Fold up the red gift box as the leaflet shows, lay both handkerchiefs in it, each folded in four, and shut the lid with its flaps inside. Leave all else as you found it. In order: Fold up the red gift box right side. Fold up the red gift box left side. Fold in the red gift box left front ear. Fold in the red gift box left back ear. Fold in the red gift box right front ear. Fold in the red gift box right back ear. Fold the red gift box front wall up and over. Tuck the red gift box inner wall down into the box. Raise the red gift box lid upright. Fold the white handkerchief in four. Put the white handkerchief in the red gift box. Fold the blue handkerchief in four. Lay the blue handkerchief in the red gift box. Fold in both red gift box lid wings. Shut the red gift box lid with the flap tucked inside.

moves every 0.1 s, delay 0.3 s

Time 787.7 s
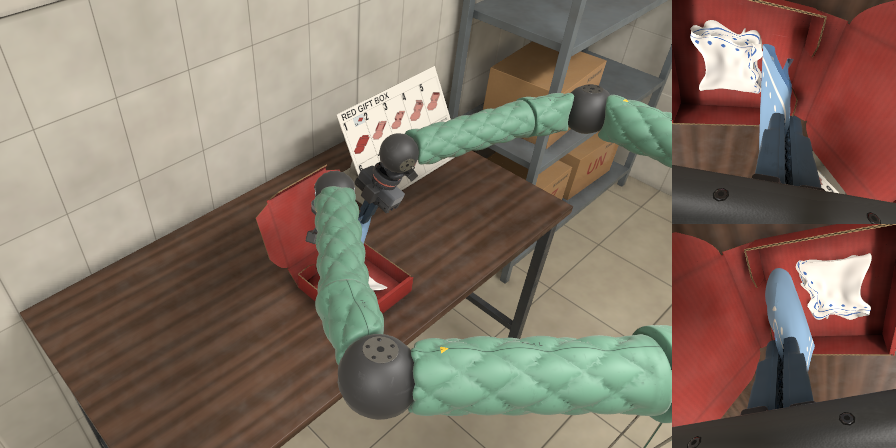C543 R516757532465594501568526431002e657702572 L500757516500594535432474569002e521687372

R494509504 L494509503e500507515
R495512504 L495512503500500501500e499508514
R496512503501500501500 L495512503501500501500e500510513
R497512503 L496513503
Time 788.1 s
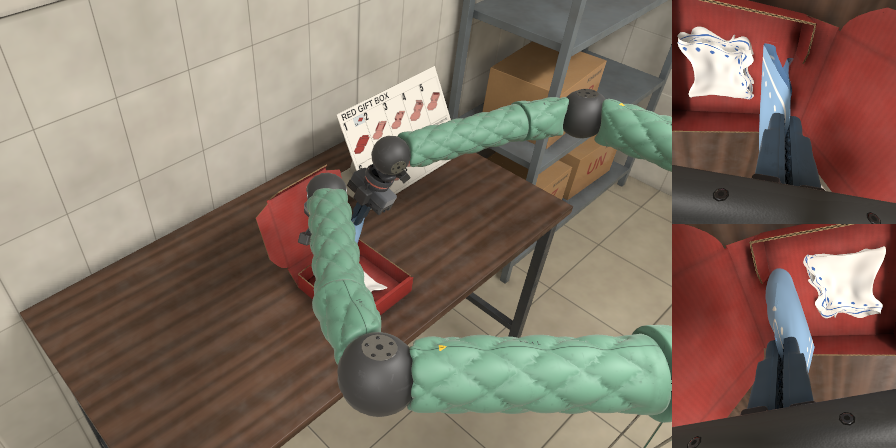C543 R512760533465594501568526431002e654703569 L496760518500594535432474569002e520688374

R498511503501500501500 L497511503
R499507501 L500506502500500501500
Re491503492
hold
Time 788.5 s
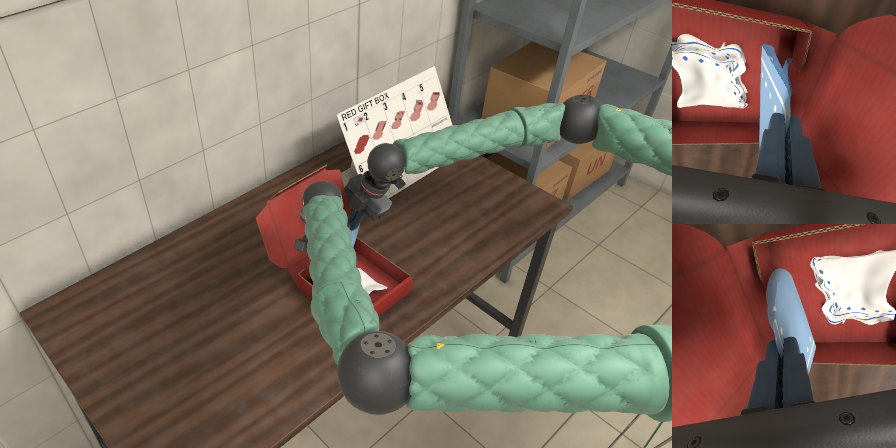C543 R510766535464593502567527431002e653706568 L493766519499593536433473569002e520690376

hold
hold
hold
R502498501 L502499501
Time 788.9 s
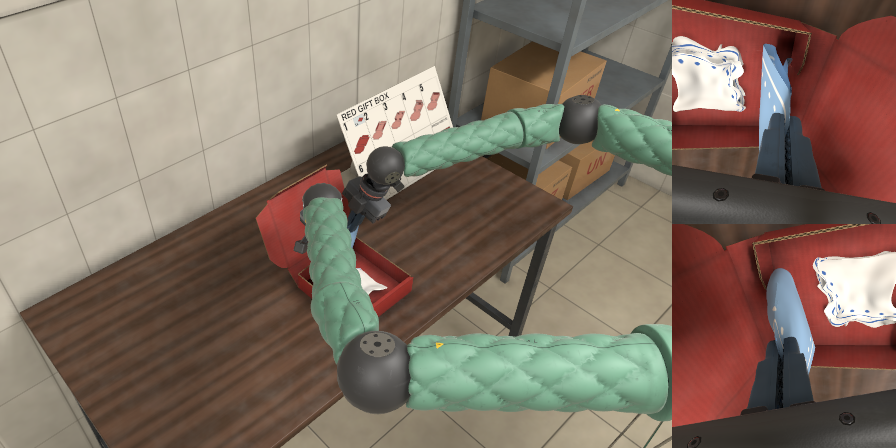C543 R510767535464593502567528432002e652706567 L493767519498593536433472569002e520691377

R503498502
L502498501
hold
hold
hold
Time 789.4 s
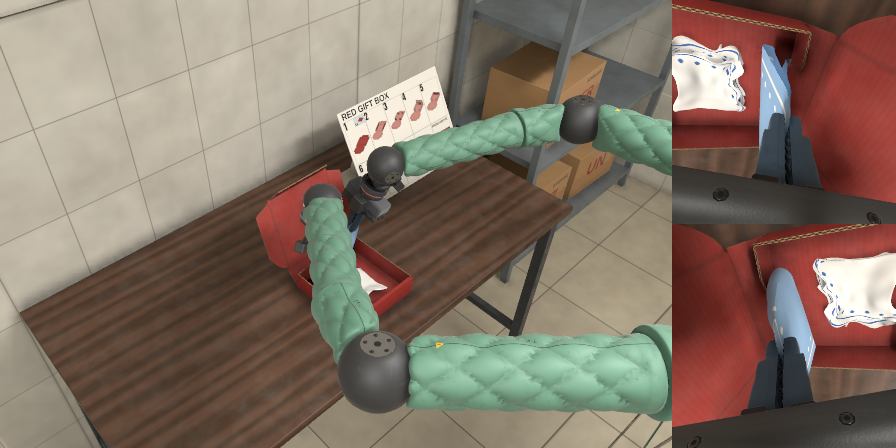C543 R510767535464593502567528431002e653707568 L493767520498593536433472569002e520691377

hold
L502498500
R501499500
R501501501501500501500 L501500501501500501500
R500502501502500502500 L500502502503500502500
R500503501503500503500 L500503502503500503500
R500503501504500504500 L500503501503500503500
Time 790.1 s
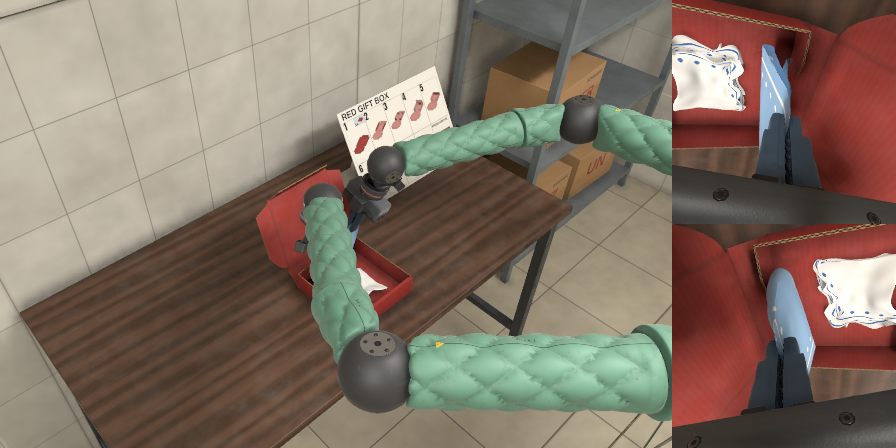C543 R510768535464593502567528432002e653707568 L493767520498593536433472569002e520691377

R501504501504500504500 L501503501504500504500
R501504501503500504500 L501504500504500504500
R502504500503500504500 L501504499504500504500
R503505499504500504500 L502505499504500504500
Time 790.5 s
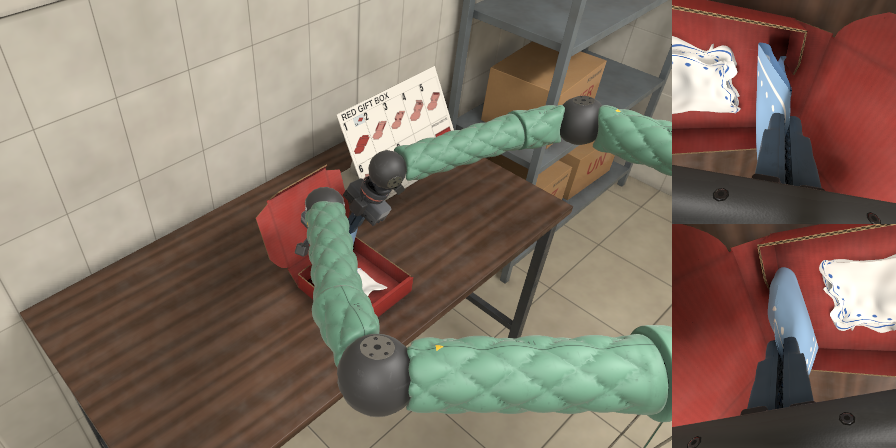C543 R509769536460592506566533433002e653707568 L493769521495592540434467567002e520692376

R504506498504500504500 L504506498504500504500
R504506497504500503500 L505506496504500504500
R506505495503500503500 L506506495503500503500
R507505493503500503500 L508505494502500502500e500504501
